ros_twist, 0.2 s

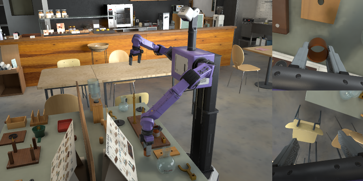R 361 -422 389, 7 -13 -99, 89 45 0, 94. L 546 405 56, 1 0 -100, 2 100 0, 43. Base. Camera 959 1554 917, -27 -89 -36, -95 30 -2

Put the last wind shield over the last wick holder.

right_twist: {linear: {x: 0.000, y: 0.000, z: 0.000}, angular: {x: 0.00, y: 0.00, z: 0.00}}
right_gripper: {position: 0.094}
left_twist: {linear: {x: -0.129, y: -0.165, z: 0.115}, angular: {x: -0.01, y: 0.01, z: 0.00}}
left_gripper: {position: 0.033}
cmd_vel: {linear: {x: 0.000, y: 0.000}, angular: {z: 0.00}}
